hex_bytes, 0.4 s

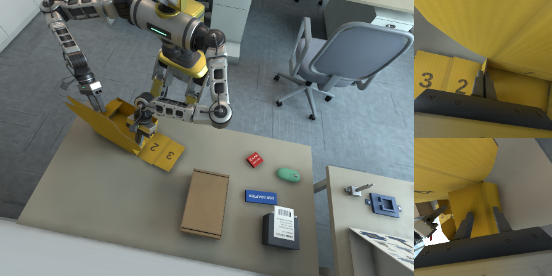R -403 812 556, 24 82 -52, -77 48 41, 44. L -220 851 414, -22 88 -42, -88 0 47, 2. Base. Camera 916, 8 88 47, 100 -9 0

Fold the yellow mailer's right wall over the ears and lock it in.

7E87E283553B80D6FF982800800800800800800FFF800800800
